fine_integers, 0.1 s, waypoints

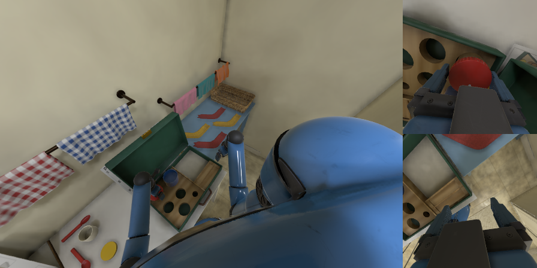R 392 -365 204, 17 0 -99, 0 -100 0, 94. L 431 87 80, 0 0 -100, 84 55 -1, 94. Base. Head -29 51. Camera 97 -37 925, 55 -31 -78, -49 -87 0
39196,-36527,20379,31269,-8,2711,9391,43133,8695,7998,-14970,-27599,78,9400,0,0,0,-5125,8877

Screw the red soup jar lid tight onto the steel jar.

39220,-36549,20393,31270,-7,2697,9391,43146,8698,8237,-14502,-27848,79,9400,-44,12,-8,-5125,8877
